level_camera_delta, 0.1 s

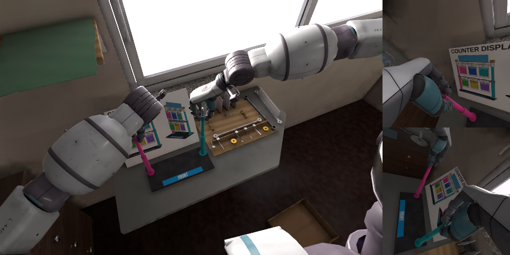R 19 573 533, 1 100 1, -97 1 23, 7, tips 22 43 154, 30 72 155, 6 70 155. L -242 574 438, 2 100 1, 92 -1 -40, 11, tips 21 -40 154, 30 -73 154, 5 -69 155. Base. Camera 865, -4 77 64, 100 5 0

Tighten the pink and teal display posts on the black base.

R501501501498475501493t500515495i499491496m500498498 L500500500497475501499t500501500i500504500m500501500 B500500500
